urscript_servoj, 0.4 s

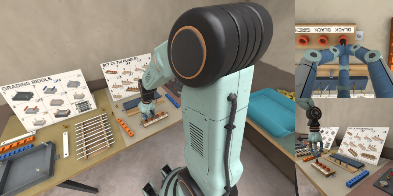R joints 13 8 125 5 37 -67, 352 -78 77, 2 1 -100, 64 77 3, 0, tips 0 -8 146, 7 3 147, -6 3 146. Torso joints 238. Base. Camera 38 160 638, 56 -44 -71, -62 -79 0
servoj([0.2237, 0.1354, 2.1807, 0.0932, 0.6456, -1.1660])
rq_move(255)
set_thumb([0.000, -0.008, 0.146])
set_index([0.007, 0.003, 0.147])
set_middle([-0.006, 0.003, 0.146])
set_torso([0.238])
set_base([0.000, 0.000, 0.0000])

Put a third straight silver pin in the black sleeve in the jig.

servoj([0.2256, 0.1239, 2.1742, 0.0918, 0.6631, -1.1654])
rq_move(253)
set_thumb([0.000, -0.010, 0.146])
set_index([0.009, 0.004, 0.147])
set_middle([-0.008, 0.004, 0.146])
